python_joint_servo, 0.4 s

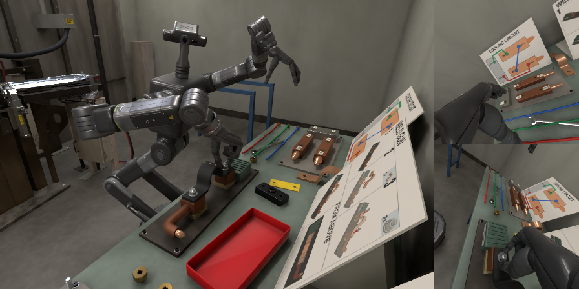R joints 67 102 -45 105 124 -73 -42, 378 -446 79, 1 0 -100, 67 74 0, 5, tips 14 32 124, 15 60 126, 7 45 62, -10 42 56, -22 42 50. L joints 119 3 -60 79 66 -114 66, 503 -45 266, 0 0 -100, -100 0 0, 96, tips 15 12 123, 21 -106 124, 4 -106 125, -13 -107 122, -28 -104 102. Torso joints 183. Base. Camera 538 -1096 437, -25 88 -40, 96 28 1
right.servo_j([1.168, 1.774, -0.778, 1.838, 2.160, -1.271, -0.741])
right.gripper.move(0.005)
right.move_thumb(0.014, 0.032, 0.124)
right.move_index(0.015, 0.060, 0.126)
right.move_middle(0.007, 0.045, 0.062)
right.move_ring(-0.010, 0.042, 0.056)
right.move_little(-0.022, 0.042, 0.050)
left.servo_j([2.077, 0.053, -1.043, 1.383, 1.144, -1.986, 1.159])
left.gripper.move(0.096)
left.move_thumb(0.015, 0.012, 0.123)
left.move_index(0.021, -0.106, 0.124)
left.move_middle(0.004, -0.106, 0.125)
left.move_ring(-0.013, -0.107, 0.122)
left.move_little(-0.028, -0.104, 0.102)
torso.move(0.183)
base.move(0.000, 0.000, 0.000)

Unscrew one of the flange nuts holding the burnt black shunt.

right.servo_j([1.167, 1.754, -0.775, 1.808, 2.184, -1.315, -0.803])
right.gripper.move(0.009)
right.move_thumb(0.014, 0.030, 0.124)
right.move_index(0.015, 0.065, 0.126)
right.move_middle(0.006, 0.045, 0.062)
right.move_little(-0.022, 0.042, 0.051)
left.servo_j([2.077, 0.051, -1.043, 1.382, 1.144, -1.986, 1.158])
